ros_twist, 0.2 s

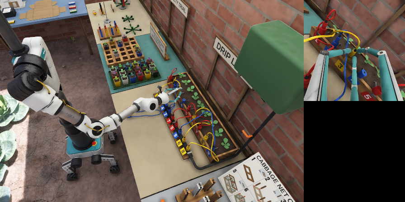R 821 -2 139, 85 49 -22, 52 -84 14, 23, tips 0 -19 199, 15 9 198, -15 9 198. Base. Camera 476 -850 1156, 10 61 -79, 98 -18 -1

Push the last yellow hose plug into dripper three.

twist: {linear: {x: 0.004, y: 0.004, z: 0.008}, angular: {x: -0.05, y: 0.02, z: -0.02}}
gripper: {position: 0.027}
thumb: {thumb_x: 0.000, thumb_y: -0.013, thumb_z: 0.007}
index: {index_x: 0.017, index_y: 0.011, index_z: 0.007}
middle: {middle_x: -0.017, middle_y: 0.011, middle_z: 0.006}
cmd_vel: {linear: {x: 0.000, y: 0.000}, angular: {z: 0.00}}
